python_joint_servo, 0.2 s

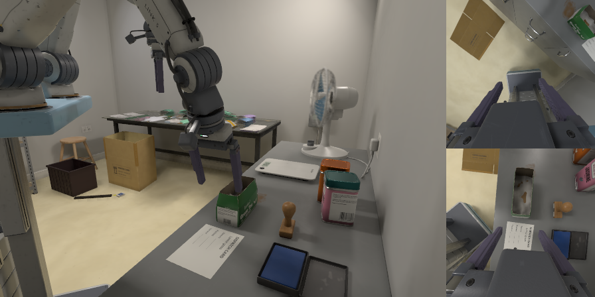R joints 35 44 104 34 33 -110, 692 -385 132, 22 22 -95, 71 -71 0, 80. L joints -26 13 111 0 56 26, 612 23 317, 0 0 -100, 0 -100 0, 80. Torso joints 823. Camera 537 -877 351, 31 91 -27, 95 -32 0
right.servo_j([0.616, 0.775, 1.817, 0.600, 0.573, -1.914])
right.gripper.move(0.080)
left.servo_j([-0.454, 0.228, 1.942, 0.000, 0.972, 0.454])
left.gripper.move(0.080)
torso.move(0.823)

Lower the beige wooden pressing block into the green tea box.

right.servo_j([0.623, 0.695, 1.817, 0.533, 0.646, -1.840])
